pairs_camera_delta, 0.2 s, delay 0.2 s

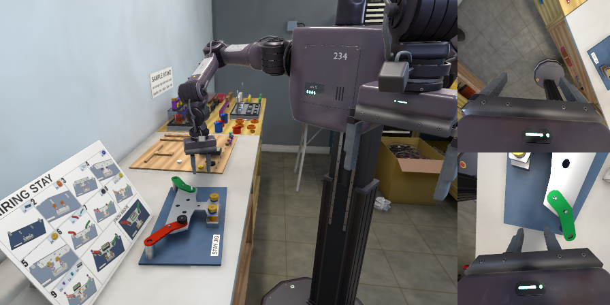R -100 62 1094, 2 92 39, -96 12 -24, 42. L 229 30 419, 2 92 39, -67 -28 69, 110. Base. Camera 1441, -2 -92 -39

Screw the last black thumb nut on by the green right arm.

R: position x=+9 y=-20 z=+61 rotation rx=-0.4 ry=-16.3 rz=-7.0 | base forward=+0 left=+0 turn_left=+0.0
